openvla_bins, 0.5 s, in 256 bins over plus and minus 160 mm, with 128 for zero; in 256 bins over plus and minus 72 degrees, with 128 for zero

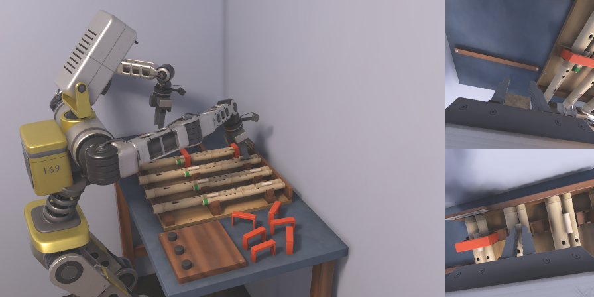R 82 21 1944, 32 78 54, 36 42 -83, 11. L -249 -93 2034, -16 91 39, 37 42 -83, 40. Base. Camera 988, 0 -89 -45

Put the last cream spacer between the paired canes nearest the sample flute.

128 130 129 128 128 128 118 128 128 128 128 128 128 93 128 128 128
